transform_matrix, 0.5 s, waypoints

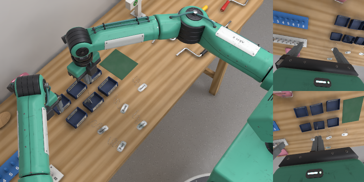R 685 65 1007, 0 -1 -100, 0 -100 1, 0. L 679 268 1003, 0 0 -100, 0 -100 0, 110. Camera 116 483 2043, 33 -40 -85, -78 -63 0
right matrix: 1.000 0.004 0.001 0.685 0.004 -1.000 -0.007 0.065 0.001 0.007 -1.000 1.007; gripper: 0.000
left matrix: 1.000 0.000 -0.002 0.679 0.000 -1.000 -0.001 0.268 -0.002 0.001 -1.000 1.003; gripper: 0.110

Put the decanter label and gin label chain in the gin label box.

right matrix: 1.000 0.003 0.001 0.685 0.003 -1.000 -0.007 0.026 0.001 0.007 -1.000 0.999; gripper: 0.003
left matrix: 1.000 0.000 -0.001 0.679 0.000 -1.000 0.001 0.268 -0.001 -0.001 -1.000 1.003
